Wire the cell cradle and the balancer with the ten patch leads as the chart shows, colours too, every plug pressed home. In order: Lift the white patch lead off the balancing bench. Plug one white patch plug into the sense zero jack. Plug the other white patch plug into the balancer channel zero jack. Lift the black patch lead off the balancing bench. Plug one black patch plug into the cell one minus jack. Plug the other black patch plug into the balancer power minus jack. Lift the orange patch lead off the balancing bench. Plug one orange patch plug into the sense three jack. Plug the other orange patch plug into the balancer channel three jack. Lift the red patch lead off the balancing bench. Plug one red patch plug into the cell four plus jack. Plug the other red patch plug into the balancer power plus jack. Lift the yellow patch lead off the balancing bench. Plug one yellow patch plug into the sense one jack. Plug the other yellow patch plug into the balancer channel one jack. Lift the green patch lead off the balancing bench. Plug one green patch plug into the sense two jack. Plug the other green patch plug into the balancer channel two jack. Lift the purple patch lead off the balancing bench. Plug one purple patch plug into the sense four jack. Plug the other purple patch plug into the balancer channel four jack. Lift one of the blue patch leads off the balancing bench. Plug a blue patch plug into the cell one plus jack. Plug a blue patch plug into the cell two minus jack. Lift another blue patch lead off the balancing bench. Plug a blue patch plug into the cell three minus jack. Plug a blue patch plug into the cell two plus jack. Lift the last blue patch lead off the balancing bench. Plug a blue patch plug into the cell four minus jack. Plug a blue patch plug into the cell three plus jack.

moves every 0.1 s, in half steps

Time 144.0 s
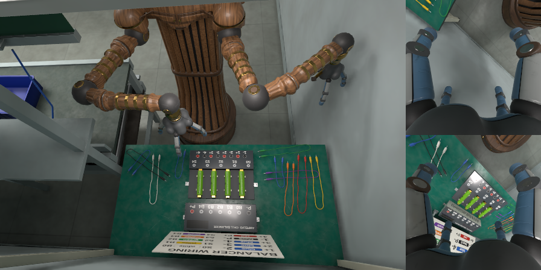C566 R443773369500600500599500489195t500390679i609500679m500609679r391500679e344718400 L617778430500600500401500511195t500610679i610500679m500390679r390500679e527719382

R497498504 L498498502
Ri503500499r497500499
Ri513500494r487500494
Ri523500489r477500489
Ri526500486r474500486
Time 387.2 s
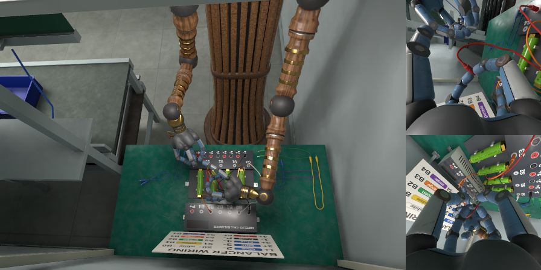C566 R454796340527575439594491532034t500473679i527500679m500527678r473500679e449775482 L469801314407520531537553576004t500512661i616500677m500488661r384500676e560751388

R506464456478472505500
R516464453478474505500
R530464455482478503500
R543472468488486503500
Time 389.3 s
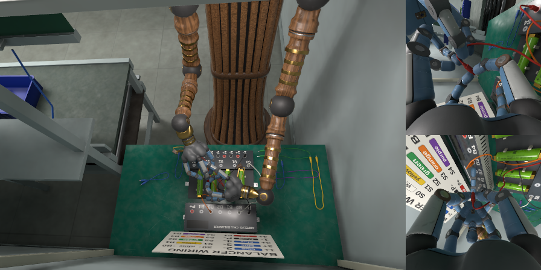C566 R468793321530570435588506547034t500473679i527500679m500527678r473500679e454777466 L469801314407521531537553576004t500512661i616500677m500488661r384500676e560751388

R511516485
R508514490
R508512490
R506506494
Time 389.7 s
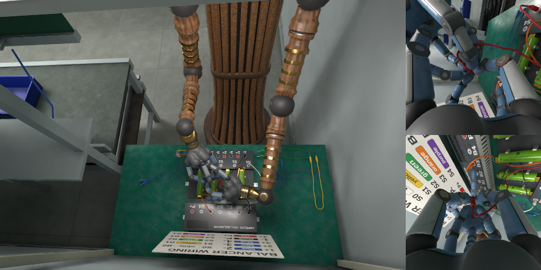C566 R470797318528570435589507545034t500473679i527500679m500527678r473500679e455777464 L469801314407521531537553576004t500512661i616500677m500488661r384500676e560752388

hold
hold
Rt500505500i495500500m500496501r506500500
hold
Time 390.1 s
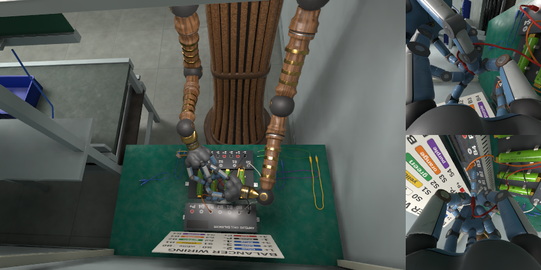C566 R470797317528570434589507545030t500476679i525500679m500525679r475500679e455777464 L469801314407520531537553576004t500512661i616500677m500488661r384500676e560751388

Rt500505500i494500500m500495500r506500500
Rt500505500i494500500m500494500r506500500
Rt500505500i494500500m500494500r506500500
Rt500505500i494500500m500494500r506500500
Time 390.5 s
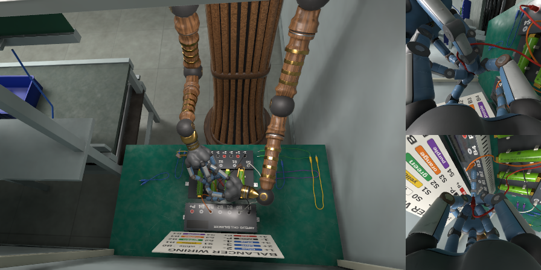C566 R470797317528570434589507545018t500482679i519500680m500519680r482500680e455777464 L469801314407520531537553576004t500512661i616500677m500488661r384500676e560751388

Rt500505500i494500499m500493499r507500499
Rt500505500i493500499m500493499r508500499
Rt500506500i492500499m500493499r508500499
R502500502t500501499i491500498m501492499r507500498
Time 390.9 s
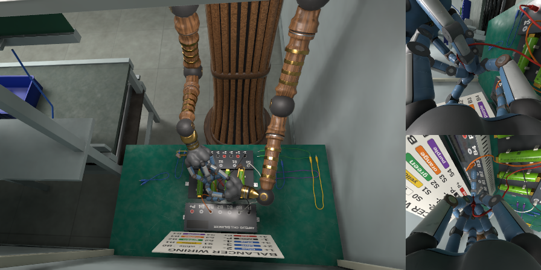C566 R470796317528570434589507545011t500485681i517500682m499516681r485501682e455777464 L469801314407520531537553576004t500512661i616500677m500488661r384500676e560751388

Ri490500497m501491498r504499497
Rt500506497i491500495m501493496r510499495
Rt500511495i485501491m501488492r517500491
Rt500515493i479502487m502482488r523500487
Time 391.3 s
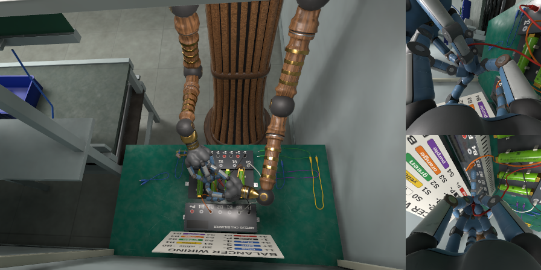C566 R470797317528570435589507545008t500487680i515499681m498514680r486501681e455777464 L469801314407521531537553576004t500512661i616500677m501488661r384500676e560751388

Rt500515492i477501486m502479487r524499486
hold
Ri477500486m502479487r523497486
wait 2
Rt500518489i471500481m502474483r528497482 Lt500495496m500508494
